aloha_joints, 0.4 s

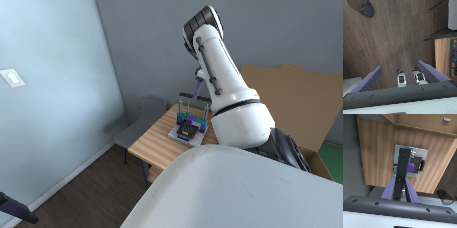R joints -45 145 -75 65 49 74 89, 308 -725 279, 21 1 -98, -2 100 0, 31. L joints 85 25 -79 92 -94 99 -115, 479 94 192, 0 0 -100, 0 -100 0, 128. Torso joints 404. Base. Head -60 34. Camera 114 -77 591, 41 -72 -57, -87 -50 0
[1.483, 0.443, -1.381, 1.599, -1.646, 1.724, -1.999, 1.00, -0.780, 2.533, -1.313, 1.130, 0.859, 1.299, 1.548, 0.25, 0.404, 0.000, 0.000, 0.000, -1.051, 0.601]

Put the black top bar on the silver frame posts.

[1.481, 0.445, -1.382, 1.602, -1.648, 1.723, -1.998, 1.00, -0.710, 2.555, -1.268, 1.202, 0.776, 1.234, 1.563, 0.16, 0.405, 0.000, 0.000, 0.000, -1.049, 0.601]
